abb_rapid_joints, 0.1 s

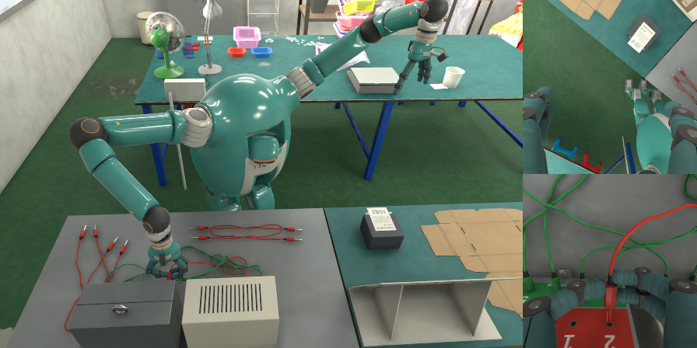R joints 89 117 -108 122 88 -53 -39, 294 -500 97, 9 -4 -100, 49 87 1, 5, tips 0 -11 128, 12 10 130, -12 12 131. L joints 154 84 -112 79 -57 115 -66, 397 382 522, 0 0 -100, 0 -100 0, 126, tips 0 75 145, 12 -74 147, -12 -74 147. Torso joints 471. Base. Camera 947 -673 1052, -59 47 -65, 61 79 2
T_ROB_R: MoveAbsJ [88.9,117.2,-108.3,122.0,88.0,-52.9,-38.6], vmax, fine, tool0;
T_ROB_R: g_MoveTo 5.3;
T_ROB_R: Set_thumb [0.0,-11.3,128.2];
T_ROB_R: Set_index [11.5,10.0,129.7];
T_ROB_R: Set_middle [-11.5,12.2,130.7];
T_ROB_L: MoveAbsJ [154.5,84.0,-112.1,78.6,-57.1,115.3,-66.3], vmax, fine, tool0;
T_ROB_L: g_MoveTo 126.1;
T_ROB_L: Set_thumb [0.0,75.1,145.4];
T_ROB_L: Set_index [11.5,-74.1,146.5];
T_ROB_L: Set_middle [-11.5,-74.1,146.5];
Set_torso [470.9];
Set_base [0.0,0.0,0.0];

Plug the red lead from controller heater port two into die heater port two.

T_ROB_R: MoveAbsJ [88.9,116.0,-108.0,119.8,89.3,-53.0,-39.9], vmax, fine, tool0;
T_ROB_R: g_MoveTo 0.0;
T_ROB_R: Set_thumb [0.0,11.2,110.4];
T_ROB_R: Set_index [11.5,-9.3,117.0];
T_ROB_R: Set_middle [-11.5,-10.7,116.4];
Set_base [0.1,0.0,0.0];
